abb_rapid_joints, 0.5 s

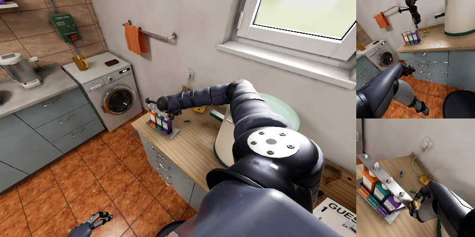R joints 64 57 -88 91 39 -82 113, 542 -427 174, 0 0 -100, 38 -92 0, 10, tips 14 29 125, 16 63 125, 7 45 69, -10 42 62, -21 41 56. L joints -21 14 -1 125 53 -79 -33, 303 120 146, -18 -29 -94, -66 74 -10, 96, tips 15 12 123, 21 -106 124, 4 -106 125, -13 -107 122, -28 -104 102. Torso joints 926. Base. Head -44 47. Camera 107 -56 777, 49 -47 -73, -69 -72 0
T_ROB_R: MoveAbsJ [63.6,57.5,-88.4,91.5,38.5,-82.1,113.0], vmax, fine, tool0;
T_ROB_R: g_MoveTo 10.2;
T_ROB_R: Set_thumb [14.1,28.9,124.6];
T_ROB_R: Set_index [15.9,63.1,124.8];
T_ROB_R: Set_middle [6.6,45.1,69.0];
T_ROB_R: Set_ring [-10.3,42.2,61.6];
T_ROB_R: Set_little [-21.5,40.9,56.1];
T_ROB_L: MoveAbsJ [-20.5,14.4,-0.7,125.3,53.2,-79.1,-32.6], vmax, fine, tool0;
T_ROB_L: g_MoveTo 96.0;
T_ROB_L: Set_thumb [15.0,12.0,123.1];
T_ROB_L: Set_index [21.1,-105.7,124.2];
T_ROB_L: Set_middle [4.0,-106.2,125.3];
T_ROB_L: Set_ring [-12.5,-106.9,121.5];
T_ROB_L: Set_little [-28.1,-104.4,102.2];
Set_torso [925.6];
Set_base [0.0,0.0,0.0];
Set_head [-43.9,47.1];

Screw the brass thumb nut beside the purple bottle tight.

T_ROB_R: g_MoveTo 15.5;
T_ROB_R: Set_thumb [6.9,26.5,123.7];
T_ROB_R: Set_index [23.2,67.4,124.6];
T_ROB_R: Set_middle [6.6,45.0,68.2];
T_ROB_R: Set_little [-21.8,41.0,55.4];
